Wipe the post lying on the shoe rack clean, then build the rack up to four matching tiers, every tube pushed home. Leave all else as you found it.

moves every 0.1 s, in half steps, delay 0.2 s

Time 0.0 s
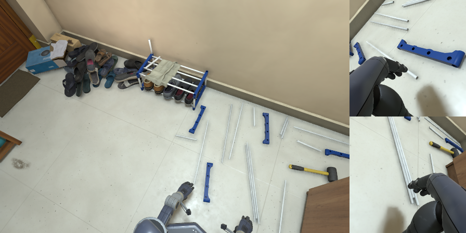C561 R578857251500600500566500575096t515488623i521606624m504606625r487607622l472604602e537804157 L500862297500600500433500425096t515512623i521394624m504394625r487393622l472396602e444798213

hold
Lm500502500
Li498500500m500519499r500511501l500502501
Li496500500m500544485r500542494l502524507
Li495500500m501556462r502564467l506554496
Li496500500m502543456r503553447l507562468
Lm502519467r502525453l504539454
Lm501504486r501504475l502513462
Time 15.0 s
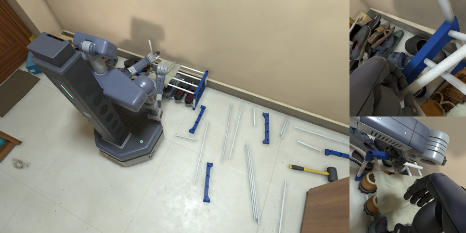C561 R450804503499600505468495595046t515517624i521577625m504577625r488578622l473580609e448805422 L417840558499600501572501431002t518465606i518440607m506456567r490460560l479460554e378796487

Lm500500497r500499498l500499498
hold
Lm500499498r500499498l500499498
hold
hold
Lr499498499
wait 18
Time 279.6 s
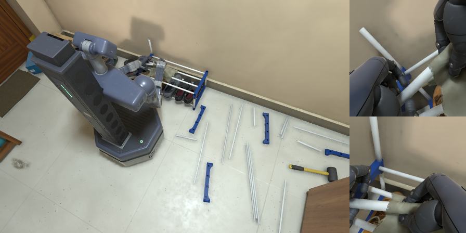C561 R441834556455587522543499590000t515536624i522548625m505548625r488548621l472549609e448799443 L421834563518592534463539415013t517473606i518434608m507457574r491459566l478461559e332798487

R497500500 L498500501
R496500501 L494500505
R491498504 L488502511
R488498507 L486504515498500501500m501501500
R486498505 L488508514497500502500
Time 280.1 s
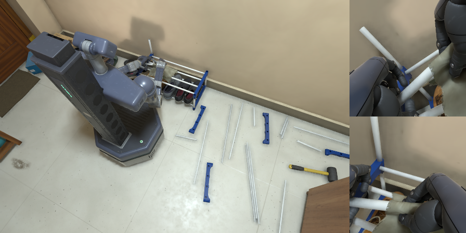C561 R440834556455587522543499590000t515536624i522549625m505548625r488548621l472549609e447799443 L420835564518592534463539415013t517473606i518434608m506456574r491459566l478461559e331798487

R488498504 L493510510494500505500
R491498504 L497512510488500507500
R494500502 L500514507485500506500
L504514505485500506500
R499498498 L502512503486500508500
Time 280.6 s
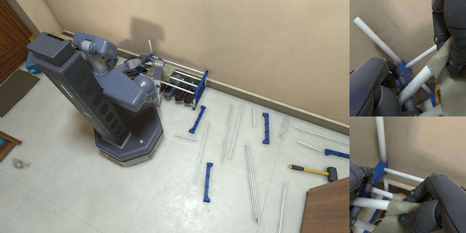C561 R437834558455587522543499590000t515537624i522549625m505548625r488548621l472549609e447799444 L417838568514595528462531413012t517473606i518434608m507457574r491459566l478461559e330795492

L502508503489500506500
L501508502492500503500t500499500m499500501
hold
hold
hold
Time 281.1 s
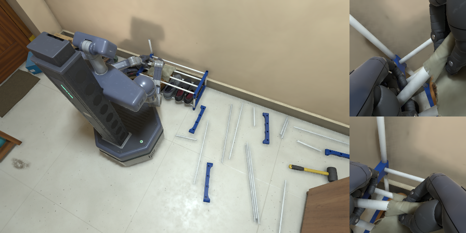C561 R437834558455587522543499590000t515537624i522549625m505548625r488548621l472549609e447799444 L418841568509598517460520410012t517472606i518434608m506457574r491459566l478461559e332791500

hold
Lt501500500
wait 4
Lt501501501
hold
hold
hold
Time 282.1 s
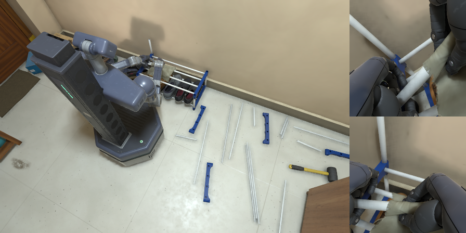C561 R437834558455587522543499590000t515537624i522549625m505548625r488548621l472549609e447799444 L418841568509598517460519410012t517472606i518434608m506457574r491459566l478461559e332791500

Lt500501500
hold
hold
hold
hold
hold
hold
hold
hold
Lt501500500
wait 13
Lt500500501
hold
hold
hold
hold
hold
Lt500505501i499496500
Lt500506501
Lt500506501
Lt500505499
hold
L498504494
